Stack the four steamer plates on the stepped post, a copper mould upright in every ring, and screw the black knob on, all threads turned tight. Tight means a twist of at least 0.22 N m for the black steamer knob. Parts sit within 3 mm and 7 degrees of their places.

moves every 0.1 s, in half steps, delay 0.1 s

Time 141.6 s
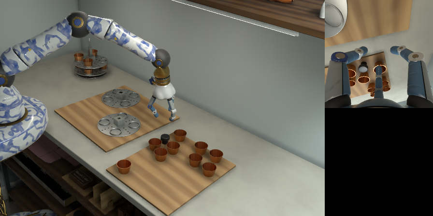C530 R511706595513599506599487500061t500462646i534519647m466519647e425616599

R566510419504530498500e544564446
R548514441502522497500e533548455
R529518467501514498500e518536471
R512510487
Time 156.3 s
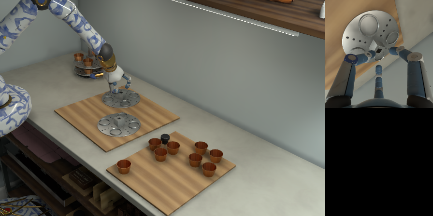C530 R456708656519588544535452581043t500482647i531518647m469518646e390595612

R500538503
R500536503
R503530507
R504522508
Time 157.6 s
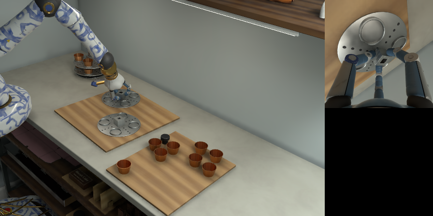C530 R457719658519588544535452581032t500483647i524514647m476514647e396601611

Rt500512494i486492493m514492493
Rt500522487i473485483m527485483
R500500500t500522487i472485482m529484482
R499486502t500517490i475488485m526487485
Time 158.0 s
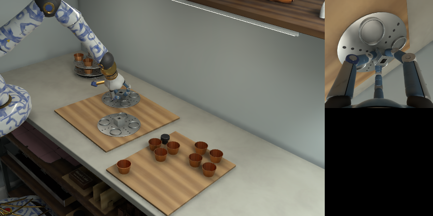C530 R456719658519588544535452581026t500487645i522510646m477511646e396601611

R498464503501498498500i473489484m528488484
R489444519501490498500t500518490i470487481m531486481
R474430546500476500500t500519488i468487479m533486479
R461426571500466500500t500521487i465485476m536484476
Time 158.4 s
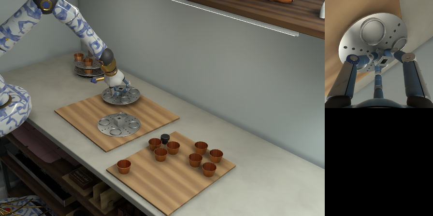C530 R456713659518587545532451581023t500489644i521510646m477510646e393598612

R454424580500462500500
R455426579502462501500
R455426579502462501500e469484529
R457426580500462500500i465486475m536485475
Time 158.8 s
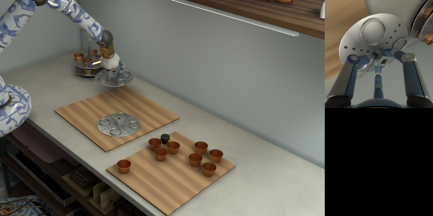C530 R446697675506588548511452587023t500490644i521510646m478510646e385592618

R455424583500460500500
R455426579500462500500
R456426582502462501500
R456428582502462501500t500519488i464486475m537485475
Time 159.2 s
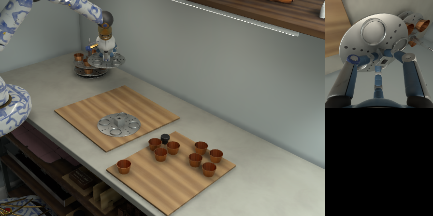C530 R437682692493588547486452587022t500490644i521510646m478511646e380591624

R455430583502462501500
R452442586502462501500
R446460595503460500500t500518489m538486475
R447482597503462500500
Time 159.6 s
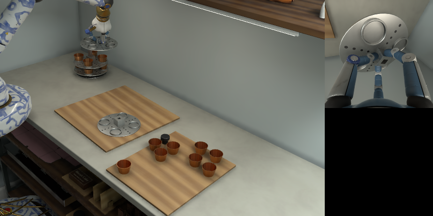C530 R427668709480588543463452580022t500490644i521511646m478511646e379594631

R447494597502464501500
R454502580502470501500i463486474m538486474
R467510555503480500500
R484510528503490500500
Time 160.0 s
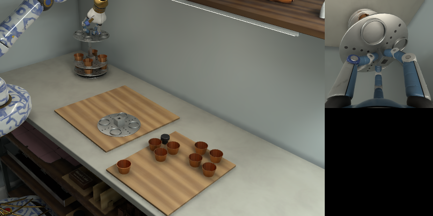C530 R417666726470588537446452569022t500490644i521511646m478511646e382607644

R496504509t500517490
hold
hold
hold
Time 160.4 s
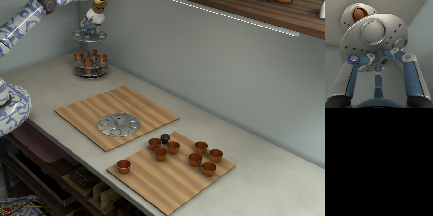C530 R414668732468588536441452565022t500490644i521510646m478511646e382610647

R500514500498500496500
R497534500496500495500t500516491m539487474
R497548500i462487473
R500554497500500497500
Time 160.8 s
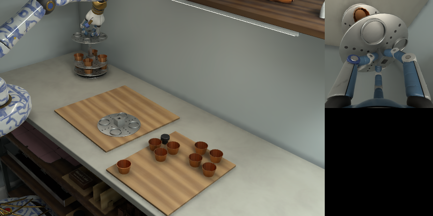C530 R413672732469589535440454565023t500490644i521510646m478511646e382610647

R501548498i463488475
R500536500500500500500
R500518500
Rt500515492i462488474
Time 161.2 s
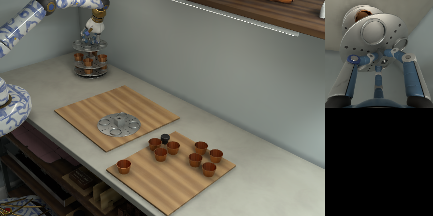C530 R413682732470589534440455566023t500490644i521511646m478511646e382612648

R500496497
hold
Rt500514491i463488474m539488474
R500500500498500499500
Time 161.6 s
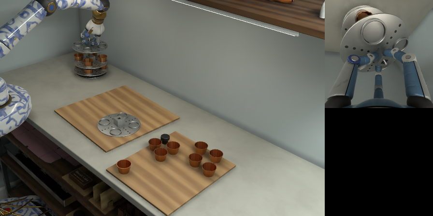C530 R413683732470589534440455566023t500490644i521511646m478511646e383612648

R500504500497500498500
R500508500t500513493i462488474
R501508498
R500504497
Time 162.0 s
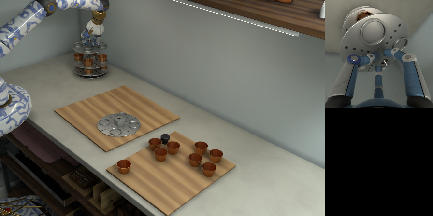C530 R413684732471590533439456566023t500491644i521511646m478512646e382613649

Ri462489474m539488475
hold
Rt499512493
R501500498m539489475
R501514498
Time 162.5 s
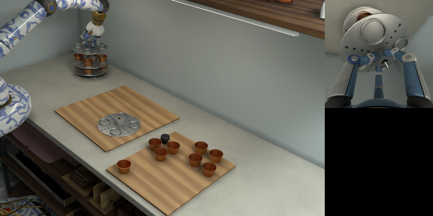C530 R413685732471590533439456566023t500490644i521511646m478512646e382613649

R500528500i461490474
R500534500
R500534500t499511494
R501526498
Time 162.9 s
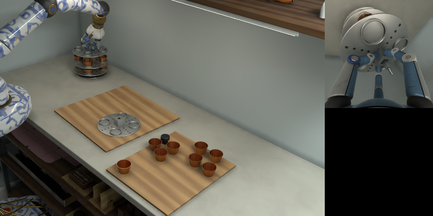C530 R413690732471590533439456566023t500490644i521511646m478512646e383615649

R500516497m539489474
R498506499
hold
Rt499510494
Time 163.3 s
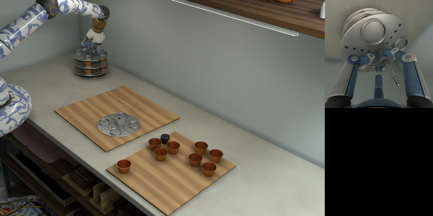C530 R413694732471590533439456566023t500490644i521511646m478512646e384616650

hold
Rt500508496i469489480m531488481
Rt500503499i488497496m512497496
Rt500499500i500501500m500501500
R500496500i501501500m499501500
Rt500498500i501501500m499501500
R500496500t500498500i501501500m499501500
R501494498t500492501i504503500m496503500
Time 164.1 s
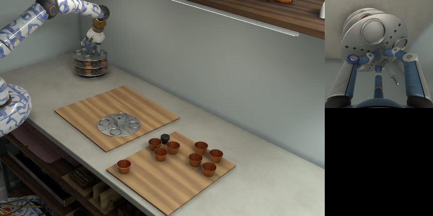C530 R413694732471590533439456566028t500488645i524512646m475513646e384616650

R508482489t500482502i510507500m490507500
R518466478500502500500t500477501i513509500m487509500
R525448466498504499500t500483501i509506500m491506500e497470480
R530442452497506500500t500491500i503502500m497502500e494462474
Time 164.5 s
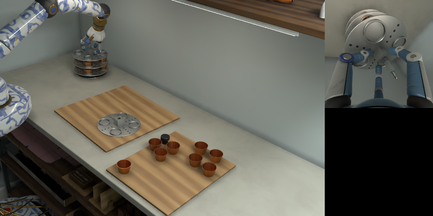C530 R415690730471590533440456567053t500471646i532518647m467519647e384614648

R531464426496516502500i498499500m501499500
R530496401493526503500t500498500m503498500
R529510388490532503500
R529512388490532503500
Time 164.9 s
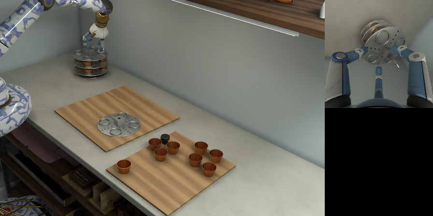C530 R421684716474590534448457574063t500462646i534519647m464520646e383603639

R528512389490532503500
R528512389490532503500
R529512388490532503500
R530514391490532503500
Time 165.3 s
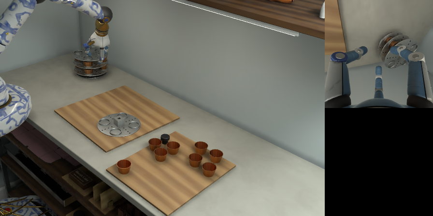C530 R427686692481592534468461586062t500461646i534519647m466519647e380593628

R530514391489532505500
R528514389489532505500
R530512391490532503500
R528512392490532503500e496490475
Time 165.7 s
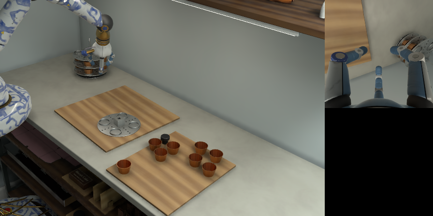C530 R434689669486594532491466594062t500461646i534519647m466519647e380589619

R530514391490534503500
R530514391490532503500
R530512391490532503500
R528512389490532503500
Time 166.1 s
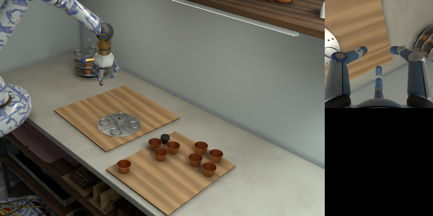C530 R440692647492595530514472595062t500461646i534519647m466519647e380587613

R530514391490534503500
R530514391490534503500
R529514392490532503500
R530514391490532503500
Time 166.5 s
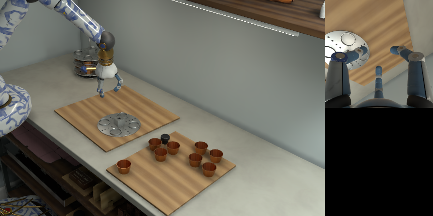C530 R445695626495596526534477591062t500461646i533519647m466519647e382588608

R530514391492532501500
R529514392492532501500
R530512391490532503500e530522482
R528512392490532503500e532526483
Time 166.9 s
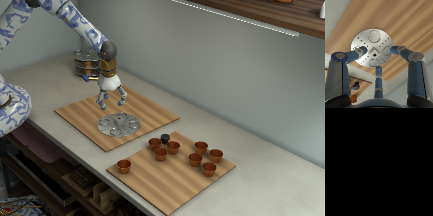C530 R452698600499598521557483580062t500461646i533519647m466519647e388591602

R530514393490534503500
R530514391490534503500
R530514391492532501500
R529514392490532500500
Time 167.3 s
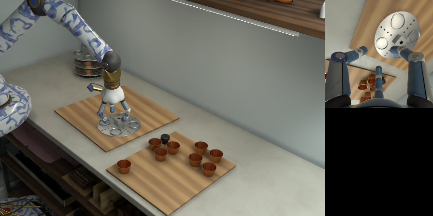C530 R458701577500599515575490565062t500461646i533519647m466519647e395597597

R529514392489532502500
R530514391490534503500
R531514392492532501500
R530514391490532500500
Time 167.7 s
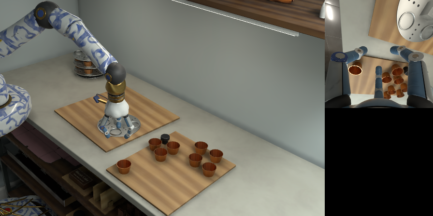C530 R465704554501600508589495546062t500461646i533519647m466519647e402606589

R529514395490532500500
R529514402492530501500
R522518429494522501500
R512520457496514499500
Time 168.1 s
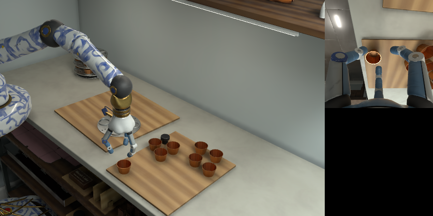C530 R470707532500600502597499525062t500461646i533519647m466519647e408620577

R506514482
hold
R500500500
hold
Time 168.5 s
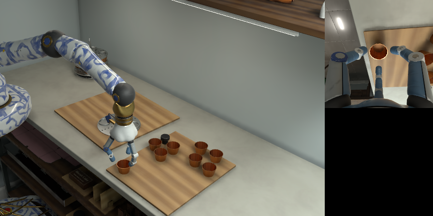C530 R472710527500600501598500519062t500461646i533519647m466519647e409625573

R500502500
R500516500
R500532500
R498538499
